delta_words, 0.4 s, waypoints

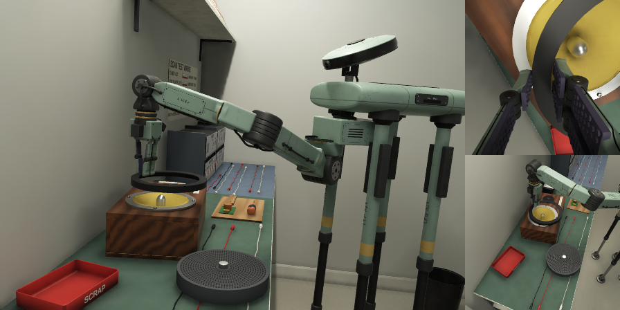R -253 240 1169, -1 100 0, 88 1 -48, 23. Base. Camera 462, 1 15 99, 100 -7 0

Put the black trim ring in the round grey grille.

R right 99 down 9 near 120 tipaway 0 close 9 B500500500
